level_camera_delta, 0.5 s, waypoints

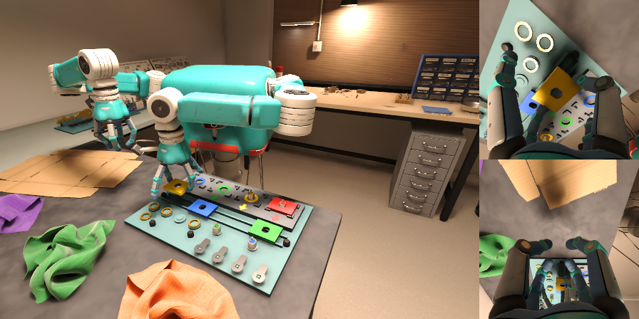R -350 269 640, -1 100 -1, 97 1 25, 32, tips 0 -23 123, 23 0 123, 0 23 123, -23 0 123. L -172 352 555, -1 100 0, -80 -1 60, 59, tips 0 36 123, 79 0 120, 0 -36 123, -82 0 120. Base. Camera 1221, -1 46 89, 100 3 0

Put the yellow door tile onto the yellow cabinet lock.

R500500500500500500501t500500500i500500500m500500500r500500500 L596498494499500500485t500486497i496500502m500519495r496500497
